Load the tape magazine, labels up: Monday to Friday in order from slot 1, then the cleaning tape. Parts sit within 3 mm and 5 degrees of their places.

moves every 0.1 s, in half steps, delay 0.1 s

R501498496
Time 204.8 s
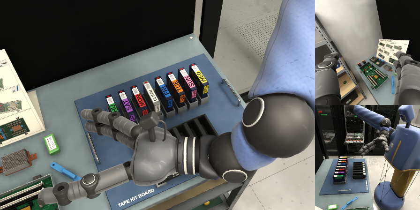C557 R458616302401513509513537592152t500408677i515590678m485590678e577565392

E491510
E470535
E442567
E421591
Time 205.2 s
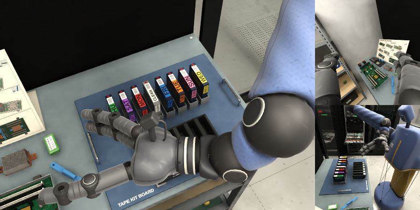C557 R458616302401513509513537592152t500408677i515590678m485590678e577565392

E416596
E431579
hold
hold
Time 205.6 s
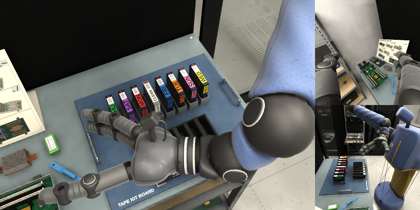C557 R458616302401513509513537592152t500408677i515590678m485590678e577565392

hold
hold
hold
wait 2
B500499500
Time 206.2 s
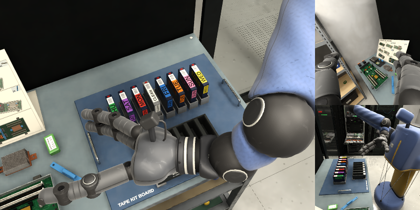C557 R458616302401513509513537592152t500408677i515590678m485590678e577565392

B499494500
B499486500
B498477500
B497469500
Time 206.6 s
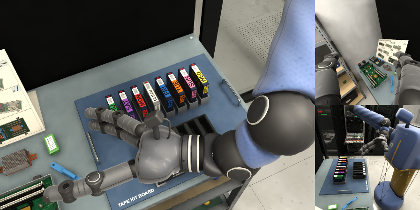C557 R460616303401513509514536592152t500408677i515590678m485590678e580565393

B496461500
B496454501
B495448501
B495444500
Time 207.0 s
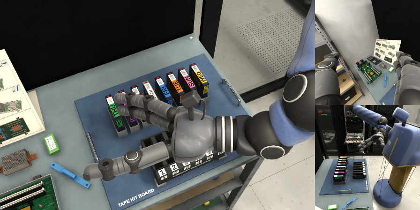C557 R475616312401513509513537592152t500408677i515590678m485590678e593565401

B494440500
B494437500
B494435500
B494436500
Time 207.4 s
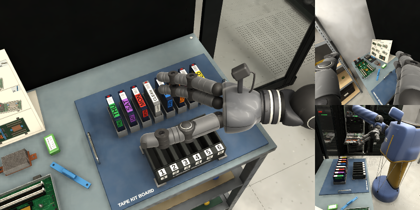C557 R497616325401513509513537592152t500408677i515590678m485590678e614565414

B494438500
B494440500
B495444500
B495448500
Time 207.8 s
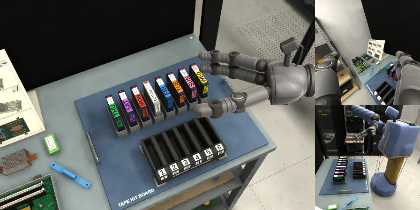C557 R519616339401513509513537592152t500408677i515590678m485590678e636565428

B496454500
B496461500
B497469500
B498478501
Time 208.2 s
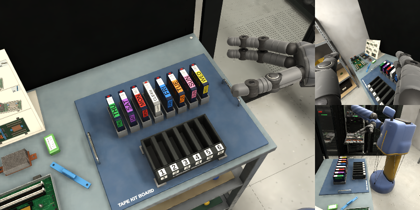C557 R533616348401513509513537592152t500408677i515590678m485590678e652565438

B499486501
hold
hold
hold
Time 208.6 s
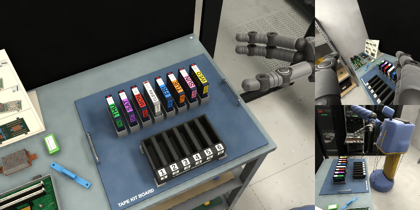C557 R539616351401513509513537592152t500408677i515590678m485590678e657565441

hold
hold
E503499
E520490
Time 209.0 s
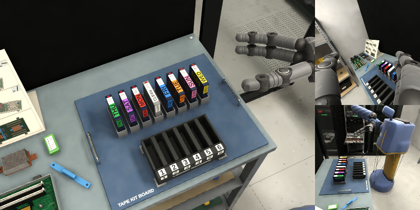C557 R539616351401513509513537592152t500408677i515590678m485590678e658565441

E549474
E584456
E614440
E632432
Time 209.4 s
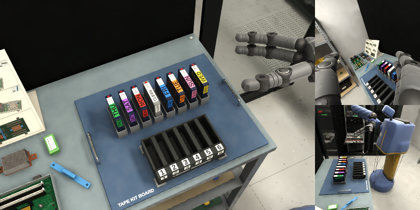C557 R539616351401513509513537592152t500408677i515590678m485590678e658565441

E633431
E617439
E587455
hold
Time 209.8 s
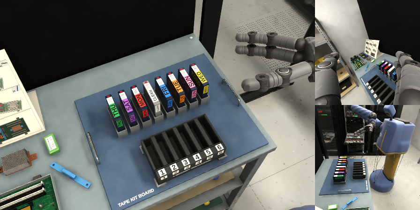C557 R539616351401513509513537592152t500408677i515590678m485590678e658565441

hold
hold
hold
hold
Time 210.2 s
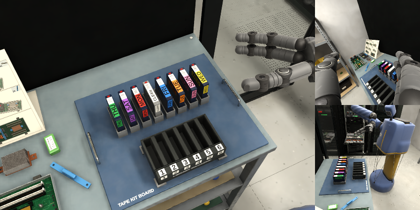C557 R539616351401513509513537592152t500408677i515590678m485590678e658565441

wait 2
R483510498502498499500t500506500i500494500m500494500
R462522500t500512500i500488500m500488500
R440538507504496498500t500511500i500489500m500489500
R430548509505494497500t500510499i500490499m500490499
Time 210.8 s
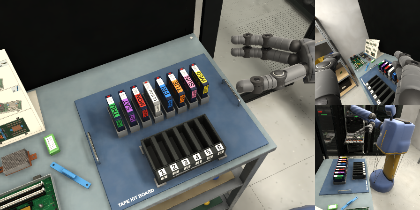C557 R535619351401513508513536592147t500414677i515584679m485584679e656571444

R424558514507492496500t500507499i500490499m500490499e494634556
R423562517510490497500t500506500i500496500m500496500e503628551
R426564522515488499500
R429566525520488498500t500503502i500493501m500493501
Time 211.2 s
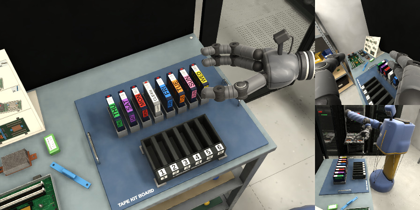C557 R519631354401516505510531595123t500426677i515571678m485571678e652593452

R432568526528486501500t500499500i500497500m500497500
R434566529533484502500t500501500i500499500m500499500
R435568535539482504500t500514501i500492501m500492501e506534511
R436568537539478504500t500502499i500501499m500501499e500480496
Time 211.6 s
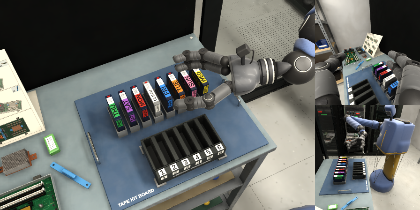C557 R505645360401516499501513599120t500427677i515569678m485569678e652609457

R442562536530476502500t500505500i500495500m500495500e495436482
R449554537521476500500t500494499i500505499m500505499e487424473
R451550540514476497500e488444477
R452548546511474494500e492484490
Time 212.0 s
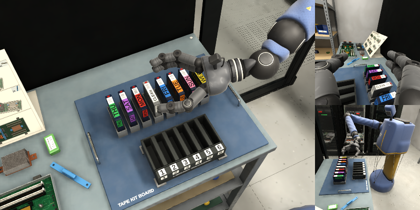C557 R492658368402516487486491599111t500432677i515566678m485566678e650599453

R453548551511472492500e489498492
R454546553512472489500e477476478
R459532545512478475500e474444464
R467520536506488460500e473430455
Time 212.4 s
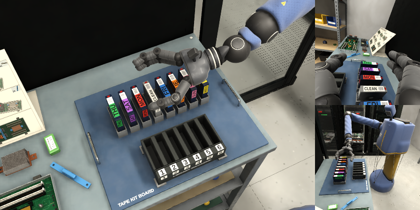C557 R482669378407523470466484593118t500429677i515570678m485570678e647594450

R479510525499498453500e476434456
R489508517494504455500
R494512510496504468500
R494518506498500480500
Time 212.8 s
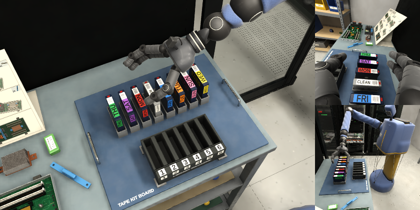C557 R478674384419548466459496591118t500429677i515570678m485570678e642582442

R496516500501500490500
R499510498
R502504495
R500502496500500500500
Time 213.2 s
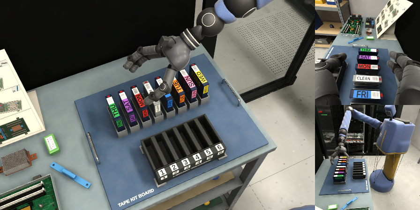C557 R477677385424555466459500591118t500429677i515570678m485570678e640581439

hold
R499498498
hold
hold
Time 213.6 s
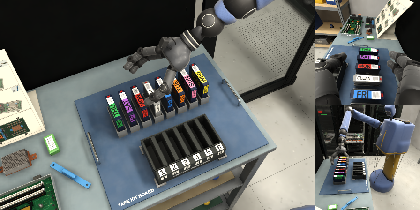C557 R477678385424555466459500591118t500429677i515570678m485570678e639581439

hold
hold
R500498496
hold
R500496496
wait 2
R497508499
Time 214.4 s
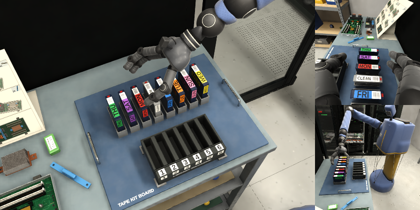C557 R477677385424555466459500591118t500429677i515570678m485570678e639581439

R496520500
R493532504
R489536506
R493542504
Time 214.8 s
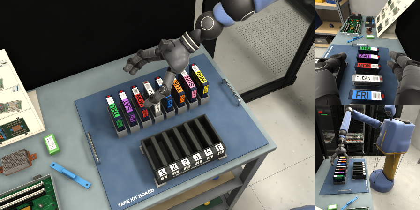C557 R477681386424555466459500591118t500429677i515570678m485570678e638584440

R496546500
R499550498500502500500
R500552496t500505500i500495500m500495500
R500546496t500513500i500488500m500488500e485532501
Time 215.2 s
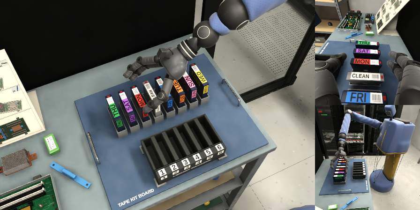C557 R475691387424555466459500591118t500429677i515570678m485570678e635590441

R499540498i500488500m500488500
R499526498i500488500m500488500
R499514498t500496500i500499500m500499500
R501506497t500508501i500491501m500491501
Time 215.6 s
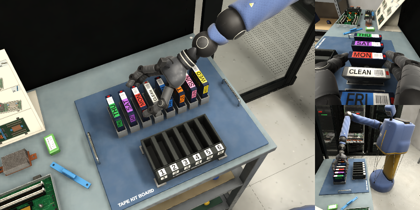C557 R475699387424555466459500591099t500438677i515559678m485559678e633595441

Rt500523499i500483500m500483500
Rt500531498i500478499m500478499
R499496498
R499486498t500534495i500473497m500473497
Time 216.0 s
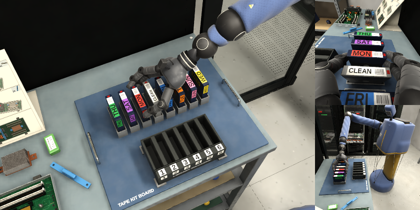C557 R476700387424555466459500591096t500439677i515557678m485557678e633596441

R499472498t500534495
R500448496i500472497
R501430493
R507418480
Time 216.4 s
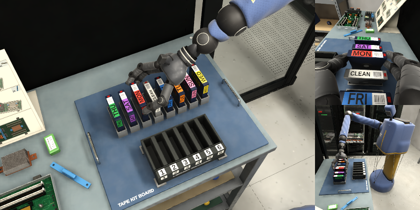C557 R475693387424555466460500591095t500439677i515557678m485557678e634593441

R513416461
R518422438e509442479
R523436421
R524450407
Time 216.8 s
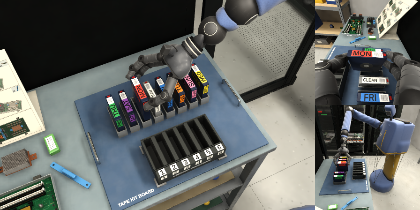C557 R478679380424555466460500592095t500439677i515557678m485557678e638581438

R524466402
R521490400
R519510401
R517528406e464504472
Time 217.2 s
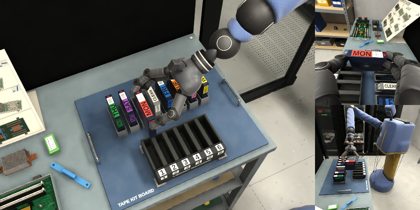C557 R484673358424555466460500592095t500439677i515557678m485557678e636573432

R517536418499498498500
R514536442
R510530465
R506518485
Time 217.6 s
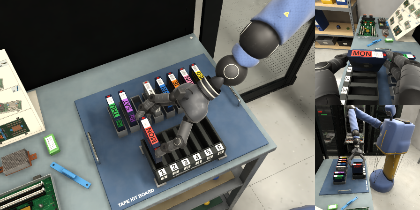C557 R487680344424556466459500591095t500439677i515557678m485557678e630574427

R502508492
hold
R501498497
hold
hold
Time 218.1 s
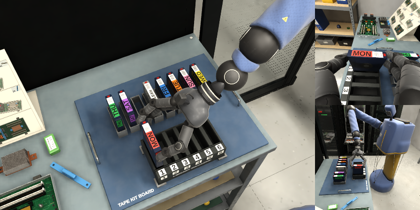C557 R487682343424555466459501591095t500439677i515557678m485557678e628576427

R501498497
R501500497
R501506497501500502500
R500512500502500504500
R500516500
R500518500
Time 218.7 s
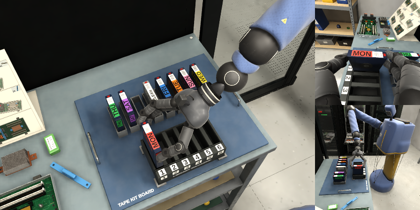C557 R487683343424555466459500591095t500439677i515557678m485557678e628577428

R502522499
R502528499
R502536499
R501550497
